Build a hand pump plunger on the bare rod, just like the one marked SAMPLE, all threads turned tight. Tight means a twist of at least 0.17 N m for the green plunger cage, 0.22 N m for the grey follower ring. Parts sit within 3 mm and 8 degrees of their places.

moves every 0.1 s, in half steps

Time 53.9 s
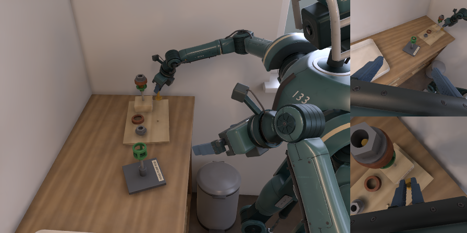C537 R466694561460588525552500585012e562634554 L515612382446563556576508564110e561626296

R491460380500482500500
R492468376500482500500
R490470374498482499500
R491468377498482499500
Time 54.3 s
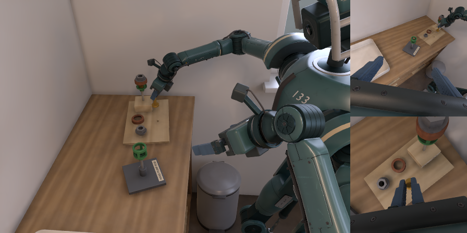C537 R464687535457588519540500591012e558634553 L515612382446563556576508564110e561626296

R490468374500482500500
R492468376500482500500
R492468376498482499500
R492468376497480500500
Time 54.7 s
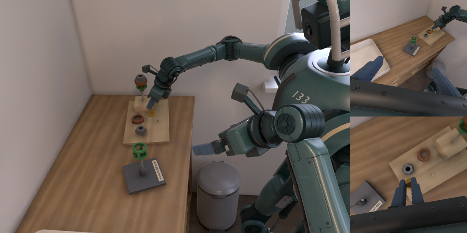C537 R462680508455589513528500596012e549637547 L515612382446563556576508564110e561626296

R492468376499480502500e441506458
R492466376500482500500
R492466376500482500500
R492468376500482500500
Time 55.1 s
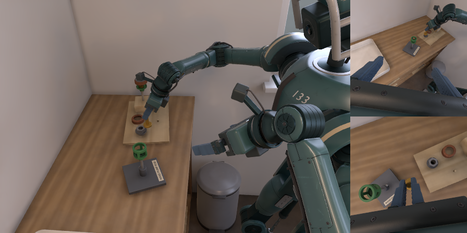C537 R461673482454588507514500599012e535639537 L515612382446563556576508564110e561626296

R492470376500480500500
R492472379500480500500
R495476388499482502500
R497492418499486502500
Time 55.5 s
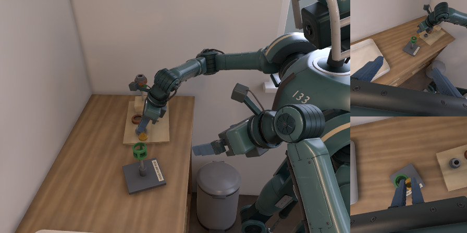C537 R459668458453588501501500600012e523639522 L515612382446563556576508565110e561626296

R498508448498490499500
R497508478498494499500
hold
hold
hold
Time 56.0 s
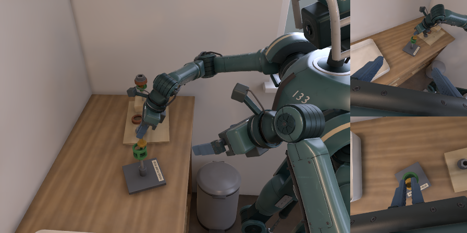C537 R459669453453588498497500600012e521639518 L515612382446563556576508564110e561626296

R497500500
R494500501
R490500500
R488500498
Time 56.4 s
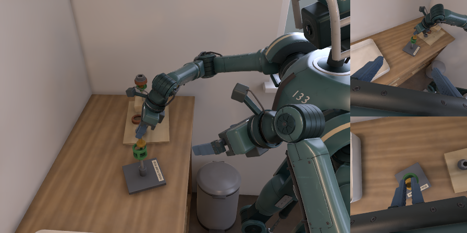C537 R458669453454589499498500600012e520639517 L515612382446563556576508564110e561626296

R491502498
R493504499
R496508499
R497510500
